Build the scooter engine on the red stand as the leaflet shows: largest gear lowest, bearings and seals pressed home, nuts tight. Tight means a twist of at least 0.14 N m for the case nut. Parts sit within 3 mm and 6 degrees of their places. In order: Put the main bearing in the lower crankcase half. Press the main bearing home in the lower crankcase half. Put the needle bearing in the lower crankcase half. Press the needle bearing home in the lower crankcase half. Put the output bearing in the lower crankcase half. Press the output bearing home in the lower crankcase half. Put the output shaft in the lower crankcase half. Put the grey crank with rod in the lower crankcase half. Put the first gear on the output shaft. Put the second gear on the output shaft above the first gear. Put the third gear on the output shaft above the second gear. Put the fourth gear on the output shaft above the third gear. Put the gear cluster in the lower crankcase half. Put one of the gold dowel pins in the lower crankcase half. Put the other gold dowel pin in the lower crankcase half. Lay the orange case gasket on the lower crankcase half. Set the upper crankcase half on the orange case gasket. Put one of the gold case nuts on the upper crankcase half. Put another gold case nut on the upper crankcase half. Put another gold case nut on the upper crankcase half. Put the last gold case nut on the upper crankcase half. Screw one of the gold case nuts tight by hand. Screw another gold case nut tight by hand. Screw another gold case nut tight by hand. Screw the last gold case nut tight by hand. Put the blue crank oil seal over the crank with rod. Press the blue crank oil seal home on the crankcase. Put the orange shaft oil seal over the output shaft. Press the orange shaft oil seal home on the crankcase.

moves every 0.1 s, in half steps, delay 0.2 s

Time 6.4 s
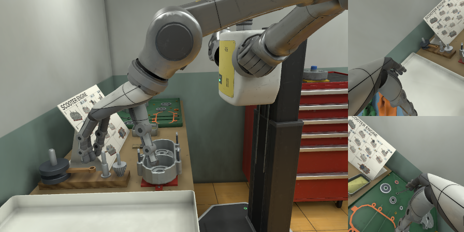C517 R477537611500600500400500492103t509490633i525612635m507613635r489613631e569435627 L477545354500600500597500475103t509510633i525388635m506387635r489387631e582469363

hold
hold
R503500503 L503496503
R505498504
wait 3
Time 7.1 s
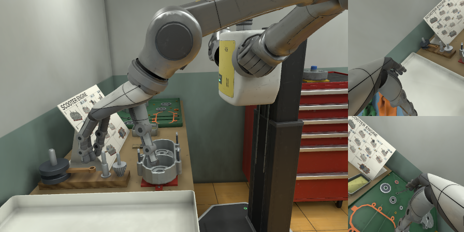C517 R477537612500600500400500492103t509490633i525612635m507613635r489613631e570435627 L477544354500600500597500475103t509510633i525388635m506387635r489387631e582469363

hold
Ri499500500m500493500r500498500
Ri496500500m499472494r499479500
Ri493500500m499447474r499445485
Ri493500499m500447452r500439458
Rm501469459r501460444
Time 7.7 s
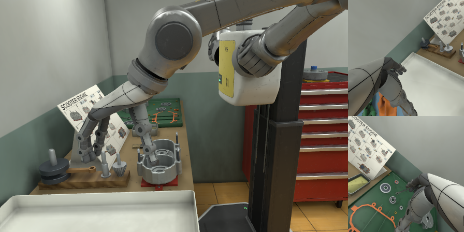C517 R477537611500600500400500492095t509490633i522612635m506591632r488597632e570435627 L477544354500600500597500475103t509510633i525388635m506387635r489387631e582469363

Ri498502499r502487459
hold
Rm500499494
Rr500500499 B499501499
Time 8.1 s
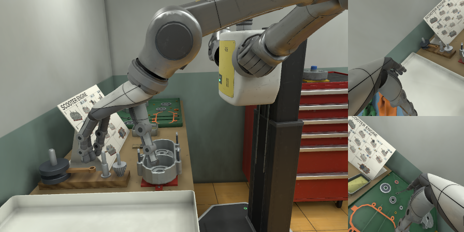C517 R477537611500600500400500492072t509490633i516608635m507548586r489544576e570435627 L477544354500600500597500475103t509510633i525388635m506387635r489387631e582469363

B495509493
Rm500500499 B488522484
L507498495 B482535475
B480540471
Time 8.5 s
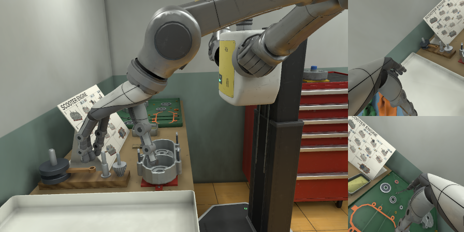C517 R478538612500600500400500493072t509490633i516609635m507547580r489543572e571435626 L476544355500600500597500474103t509510633i525388635m506387635r489387631e582469362

B481536473
B487524482
hold
hold
